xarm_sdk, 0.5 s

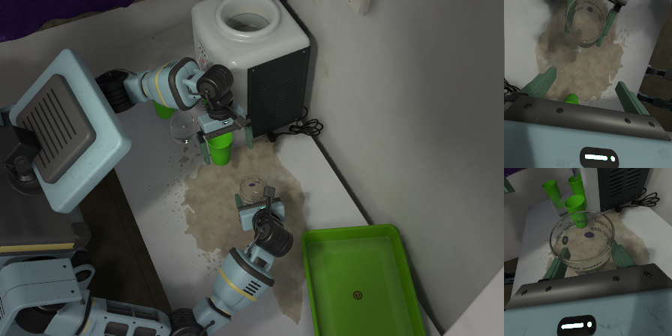R 651 -132 143, 15 87 -46, 99 -16 0, 70. L 628 -33 233, 0 -32 -95, -100 1 -1, 110. Camera 291 -871 1501, 24 50 -83, 91 -42 1
right.set_servo_cartesian([651.2, -131.7, 143.0, 179.4, -62.4, 81.2])
right.set_gripper_position(544)
left.set_servo_cartesian([628.1, -33.0, 232.7, -179.7, -18.9, -90.6])
left.set_gripper_position(850)

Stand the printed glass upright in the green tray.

right.set_servo_cartesian([713.5, -225.4, 141.5, 179.8, -62.3, 59.4])
right.set_gripper_position(393)
left.set_servo_cartesian([628.7, -16.3, 243.4, -179.8, -18.8, -90.6])
